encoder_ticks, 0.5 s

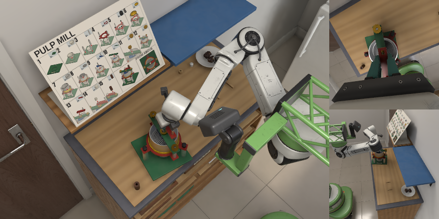R joints 28 109 -84 136 95 -88 -57, 710 196 262, 25 -7 -97, -25 -97 1, 21. Torso joints 402. Base. Camera 259 621 1359, 39 -36 -85, -67 -74 0
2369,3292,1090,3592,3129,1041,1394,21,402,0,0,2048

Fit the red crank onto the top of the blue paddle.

2357,3289,1095,3604,3128,1044,1394,0,402,0,0,2048
